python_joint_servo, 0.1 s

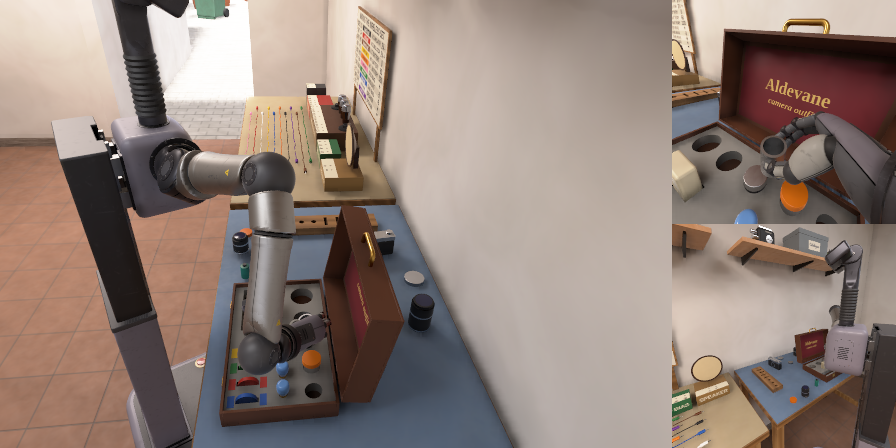R joints 142 58 -78 95 -104 94 65, 194 -471 129, 29 63 -72, 95 -25 16, 27, tips 13 21 104, 20 61 105, 5 59 105, -9 36 47. Torso joints 834. Base. Camera -111 -1015 803, 46 69 -56, 84 -54 4
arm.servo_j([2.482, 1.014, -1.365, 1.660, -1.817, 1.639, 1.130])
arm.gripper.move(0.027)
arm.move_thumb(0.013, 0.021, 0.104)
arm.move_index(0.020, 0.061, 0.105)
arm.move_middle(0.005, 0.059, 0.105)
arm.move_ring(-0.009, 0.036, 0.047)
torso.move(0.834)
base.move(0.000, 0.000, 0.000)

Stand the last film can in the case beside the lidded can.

arm.servo_j([2.504, 1.176, -1.441, 1.390, -1.763, 1.691, 1.256])
arm.gripper.move(0.012)
arm.move_thumb(0.014, 0.033, 0.101)
arm.move_index(0.019, 0.052, 0.103)
arm.move_middle(0.005, 0.055, 0.103)
